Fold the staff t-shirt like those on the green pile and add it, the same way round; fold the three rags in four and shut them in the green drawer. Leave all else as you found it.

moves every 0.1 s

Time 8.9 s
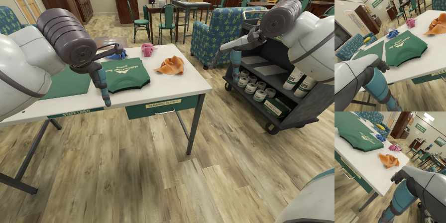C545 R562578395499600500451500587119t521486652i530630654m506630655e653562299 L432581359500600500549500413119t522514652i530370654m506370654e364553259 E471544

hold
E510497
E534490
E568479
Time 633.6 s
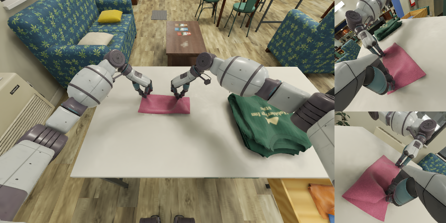C555 R512652387498600501400498503000t522547654i531564655m506561655e615588306 L461653387502600500400502504000t521452654i530441654m506439655e386614294 E500555

R502500500t501510496i499497498m500503499 L498501501t501492496i500500499m500497498
R503501500t500495499i499512501m500510499 L498500500t501507499i500486501m500488500
R503501500499501501500t500486499i500518499m500516500 L498500500t501513499i501480501m500476502
R503500500t500483500i500518500m500520501 L498500500t501516501i501480500m500481501
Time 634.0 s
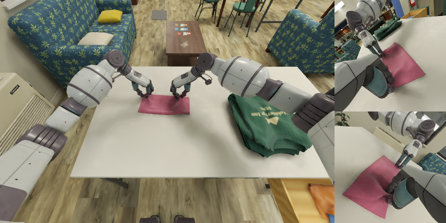C555 R513653387497600500400497504014t521540653i530576655m506573654e615588306 L460653387502600500400502504015t522459653i530427655m506422656e386614294 E500555

R503500500500500500500t500488500i500515498m500514501 L498500500500499500500t500511501i500487500m500489499
R503500500i500505500 L498500500i499494499m500498498
R503500500 L497500500i499498500
R503500500i500498501 L497500500
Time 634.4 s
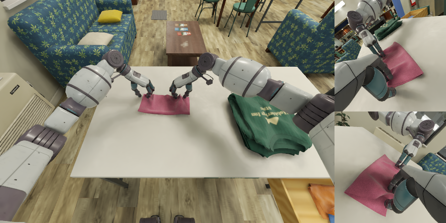C555 R515653387498600500400498504031t521532653i530585655m506584655e616588305 L459653387502600500400502503030t522467653i530417655m506417654e386614293 E500555

R503500500i500498500 L498500500i500499500
R503500500t500501500 L498500500
R503500501 L498500500
hold
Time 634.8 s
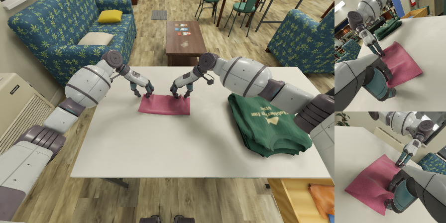C555 R516653387498600500400498504030t521533653i530583655m506584655e616588305 L458653387502600500400502503030t522467653i530417654m506417654e385614293 E500555

R501500500
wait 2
R500496500 L500495500
R500490500 L499489500
R501484500 L499482500
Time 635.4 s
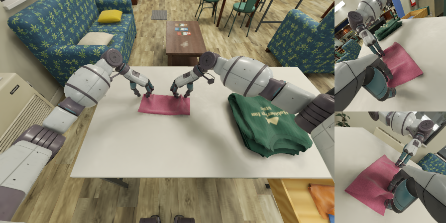C555 R516651387498600500400498504030t521533653i530583655m506584655e617587305 L458651387502600500400502503030t522467653i530417654m506417654e385613293 E500555

R501481500e505489502 L500478499500501500500
R500479497 L501477497
R500478495 L502478495
R500481493 L503481493
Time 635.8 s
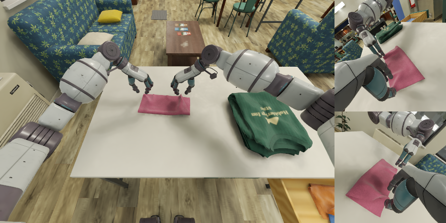C555 R516642386498600500400498504030t521533653i530583655m506584655e619583305 L459642386502600500400502504030t522467653i530417654m506417654e383611295 E500555

R500484492 L504484492
R500489493 L504489493
R500492495 L502492495
R500496498
